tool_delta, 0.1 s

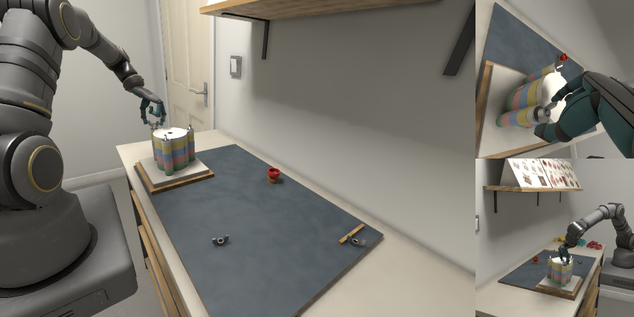R -274 224 701, -1 98 -18, 100 0 -9, 27, tips 12 12 104, 12 66 105, 5 38 53. Base. Camera 409, 2 45 90, 100 -5 0

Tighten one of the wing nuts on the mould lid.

R500500500500500500501t500499500i500501500m500499506 B500500500
